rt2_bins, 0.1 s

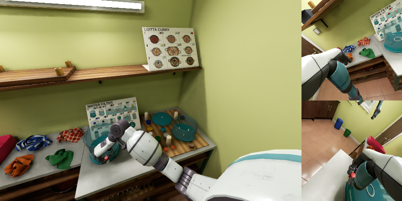R 605 -35 96, 11 -1 -99, 18 98 1, 10, tips 18 40 152, 33 67 154, 8 73 153. L 549 372 285, 0 0 -100, -100 0 0, 119, tips 21 13 152, 30 -130 154, 6 -130 154. Base. Head -33 31. Camera 117 -49 762, 72 -47 -52, -55 -84 0

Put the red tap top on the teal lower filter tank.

0 128 128 132 128 128 128 254 128 128 128 128 128 128 128 128 128 128 128 128 128 128 128 0 128 128 128 128 128 128 128 128 128 128 128 128 128 128
